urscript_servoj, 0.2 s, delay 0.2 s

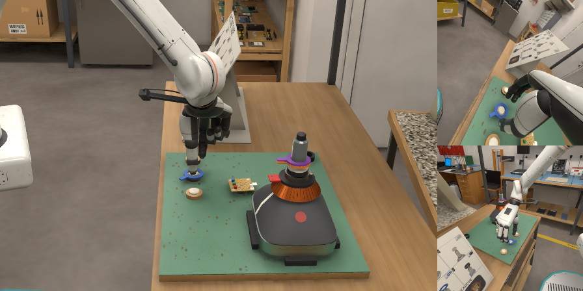R joints 26 29 110 32 62 -141, 553 -90 75, -1 0 -100, 44 90 -1, 55, tips 22 28 177, 34 105 178, 9 105 178, -14 57 93, -30 55 85. Torso joints 522. Base. Camera 173 -1197 720, 33 82 -46, 93 -35 3
servoj([0.4481, 0.5080, 1.9217, 0.5604, 1.0740, -2.4555])
rq_move(151)
set_thumb([0.022, 0.028, 0.177])
set_index([0.034, 0.105, 0.178])
set_middle([0.009, 0.105, 0.178])
set_ring([-0.014, 0.057, 0.093])
set_little([-0.030, 0.055, 0.085])
set_torso([0.522])
set_base([0.000, 0.000, 0.0000])

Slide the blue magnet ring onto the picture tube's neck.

servoj([0.4452, 0.5304, 1.9311, 0.5900, 1.0580, -2.4894])
set_ring([-0.014, 0.057, 0.094])
set_little([-0.030, 0.055, 0.084])
set_base([0.000, 0.000, 0.0001])
